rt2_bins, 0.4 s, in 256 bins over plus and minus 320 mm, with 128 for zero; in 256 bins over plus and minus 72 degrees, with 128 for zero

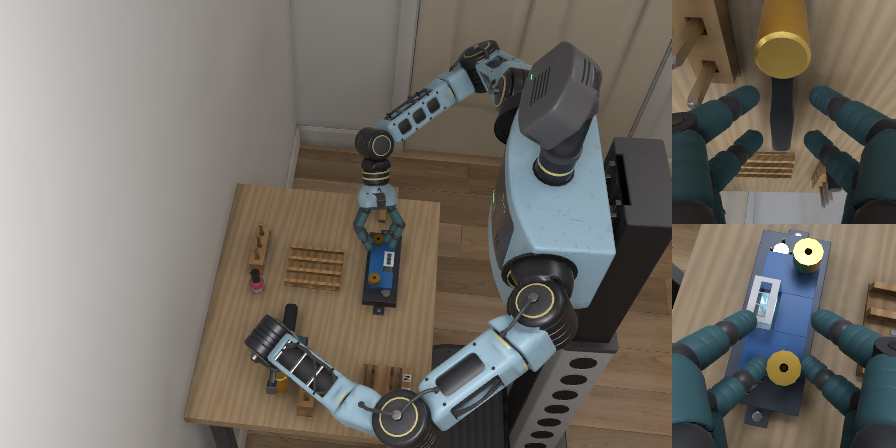R 329 -136 66, -11 64 -76, 98 17 0, 36, tips 19 -26 131, 19 26 131, -19 18 130, -19 -18 129. L 517 149 74, -1 -35 -94, 100 -2 -1, 32, tips 19 24 131, 19 -24 131, -19 -24 131, -19 24 131. Base. Camera 357 877 1606, 4 -56 -82, -100 -7 0

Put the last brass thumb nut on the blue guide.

0 129 128 128 128 128 102 174 128 128 128 128 128 128 128 128 128 128 128 128 128 128 128 128 128 128 180 128 128 128 128 128 128 128 128 128 128 128 128 128 128 128
